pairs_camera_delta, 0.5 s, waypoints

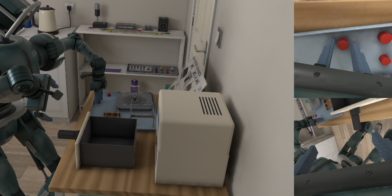R -327 15 1078, 13 33 94, -8 94 -32, 110. L -263 8 1717, -4 89 45, 27 -43 86, 34. Base. Camera 1587, 5 -90 -44

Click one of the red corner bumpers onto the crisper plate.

R: position x=+0 y=+0 z=+0 | L: position x=-1 y=+4 z=+2 rotation rx=+0.1 ry=+0.0 rz=+0.0 grip=-34 | base forward=+0 left=+0 turn_left=+0.0
